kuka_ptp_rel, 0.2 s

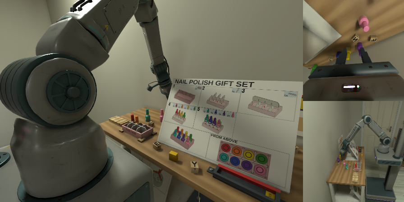R joints -14 41 9 101 -43 32 83, 613 154 107, 30 -16 -94, 45 89 -1, 42. Torso joints 605. Base. Camera 19 -290 341, 67 69 -27, 71 -70 -6

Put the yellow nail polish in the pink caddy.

PTP_REL {A1 0.76, A2 1.05, A3 -0.61, A4 -1.58, A5 0.55, A6 0.35, A7 0.06}
